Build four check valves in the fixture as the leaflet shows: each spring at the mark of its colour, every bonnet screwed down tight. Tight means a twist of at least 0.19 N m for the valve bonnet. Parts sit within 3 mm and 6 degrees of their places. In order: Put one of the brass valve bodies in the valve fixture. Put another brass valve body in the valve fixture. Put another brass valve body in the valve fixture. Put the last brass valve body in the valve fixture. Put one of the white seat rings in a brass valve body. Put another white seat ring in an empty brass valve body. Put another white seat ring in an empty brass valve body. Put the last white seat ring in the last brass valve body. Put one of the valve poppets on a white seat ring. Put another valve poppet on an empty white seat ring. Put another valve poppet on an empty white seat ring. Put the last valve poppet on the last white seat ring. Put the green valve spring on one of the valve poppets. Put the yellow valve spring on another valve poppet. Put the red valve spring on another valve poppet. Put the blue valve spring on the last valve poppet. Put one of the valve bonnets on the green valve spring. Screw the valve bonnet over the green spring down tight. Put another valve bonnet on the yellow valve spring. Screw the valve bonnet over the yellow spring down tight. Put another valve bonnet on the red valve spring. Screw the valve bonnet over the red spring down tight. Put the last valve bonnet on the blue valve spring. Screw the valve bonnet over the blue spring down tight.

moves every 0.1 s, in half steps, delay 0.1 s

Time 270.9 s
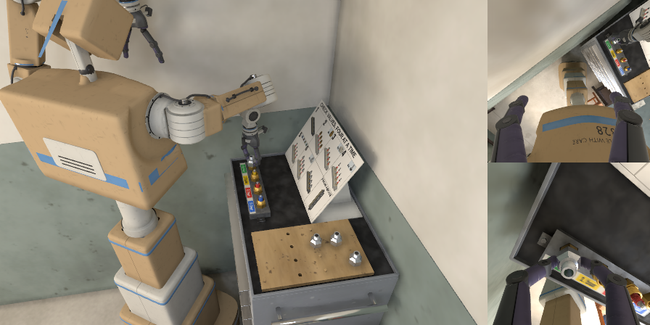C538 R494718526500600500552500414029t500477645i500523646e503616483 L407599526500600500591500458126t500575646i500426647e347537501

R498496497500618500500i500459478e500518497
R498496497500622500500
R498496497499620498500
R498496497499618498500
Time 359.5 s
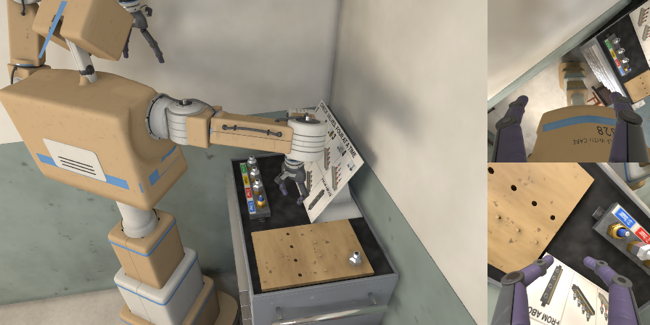C538 R530703454500600500431500573047t500468646i500532647e526609409 L407599526500600500591500458126t500575646i500426647e347537501

R573500413499474498500
R570500416500476497500
R571502415500474497500
R571504415499474498500
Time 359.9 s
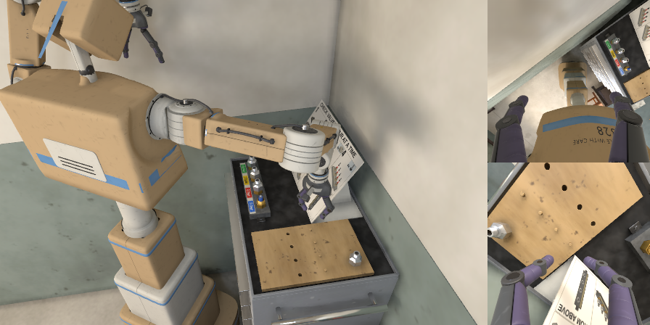C538 R546703437500600500419499559047t500468646i500532647e522607398 L407599526500600500591500458126t500575646i500426647e347537501

R571506415499474498500
R571510415499474498500
R569514419500476497500
R564520425500478497500
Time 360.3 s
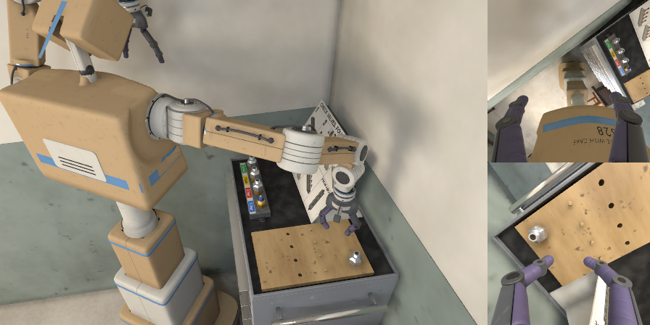C538 R561706419499600500410499543047t500468646i500532647e521607396 L407599526500600500591500458126t500575646i500426647e347537501

R553526433499480498500
R537528455499486498500
R520528473
R506518488
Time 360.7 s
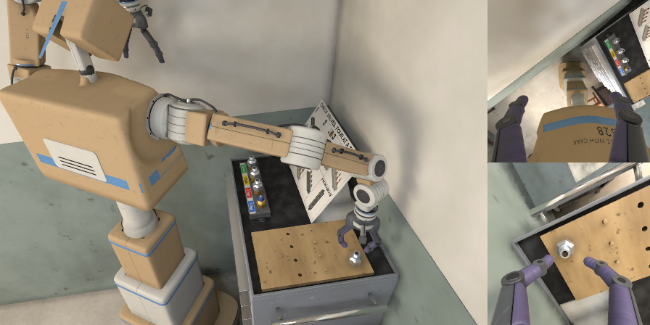C538 R572712408499600500405499532047t500468646i500532647e524611403 L407599526500600500591500458126t500575646i500426647e347537501

hold
hold
hold
hold
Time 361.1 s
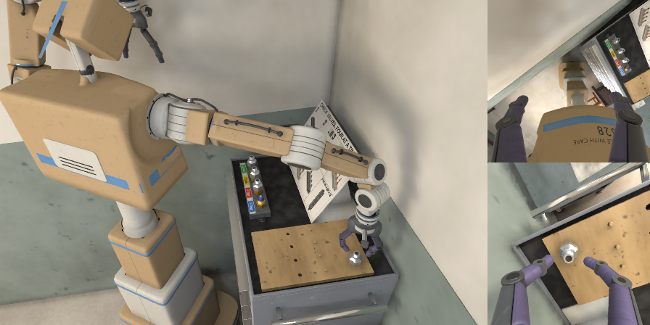C538 R572714407500600500405500532047t500468646i500532647e524613405 L407599526500600500591500458126t500575646i500426647e347537501

hold
R496498501
hold
R496496501
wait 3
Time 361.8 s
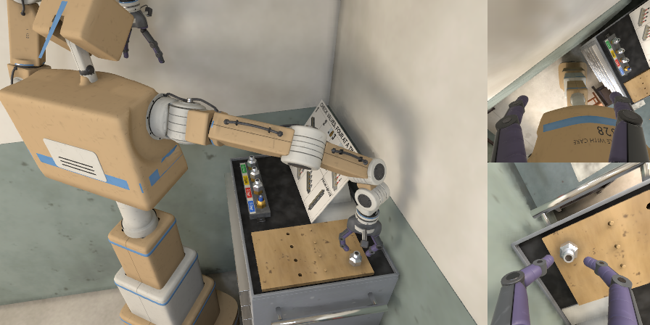C538 R572714407500600500405500533047t500468646i500532647e524613405 L407599526500600500591500458126t500575646i500426647e347537501

R497520500
R496544501500502500500
R496548501
R496534501
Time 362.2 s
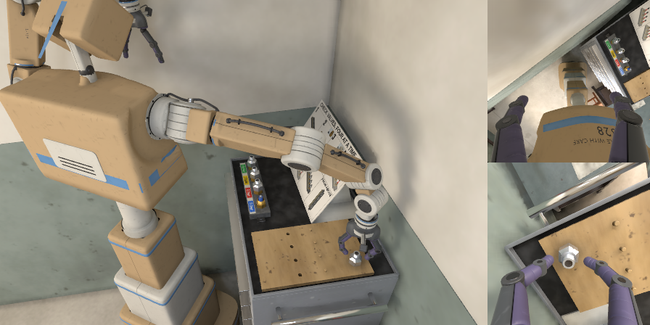C538 R572720407499600500406499533047t500468646i500532647e525616408 L407599526500600500591500458126t500575646i500426647e347537501

R496518501500500497500
R496506501
R496500498
hold
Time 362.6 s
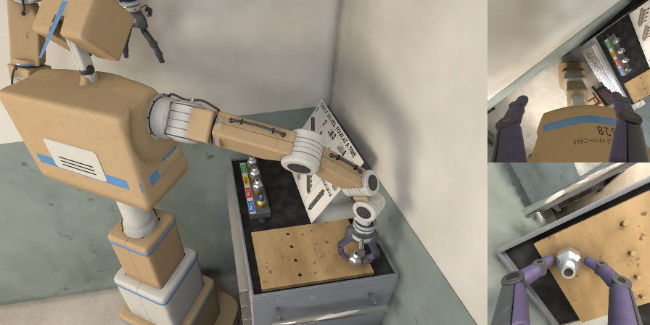C538 R572724407500600500406500533047t500468646i500532647e525619410 L407599526500600500591500458126t500575646i500426647e347537501

hold
Rt500507500i500493500
Rt500503499i500495499
Rt500513497i500481495
Rt500506500i500495500
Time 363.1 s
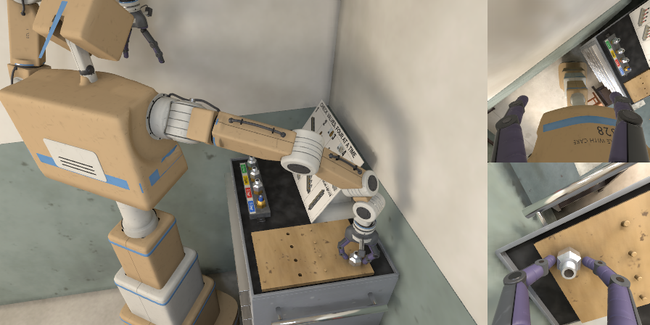C538 R573725407500600500406500533042t500471646i500529647e525620410 L407599526500600500591500458126t500575646i500426647e347537501

Rt500504501i500501501
Rt500508498i500487497
Rt500519492i500469487
Rt500527487i500459478
Rt500526488i500461479
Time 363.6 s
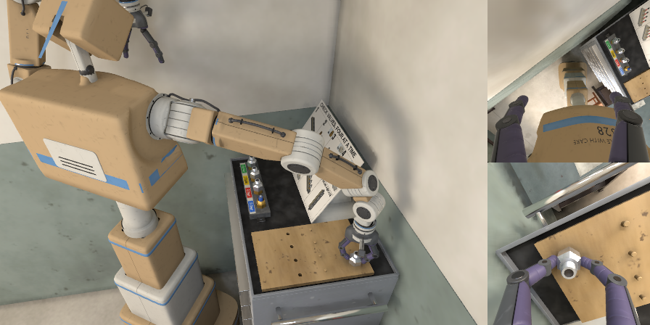C538 R573725407500600500406500533030t500476646i500523646e525620410 L407599526500600500591500458126t500575646i500426647e347537501

R496492501t500527488i500460479
R496490501
R497480500
R496470498
R496458498
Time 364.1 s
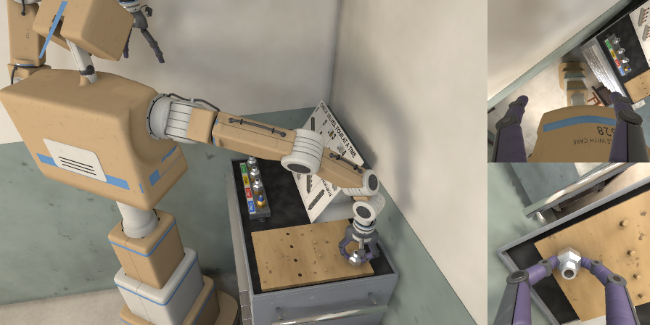C538 R573724407500600500406500533029t500477645i500523646e525619409 L407599526500600500591500458126t500575646i500426647e347537501

R494452499
R494464499
hold
Ri500461480
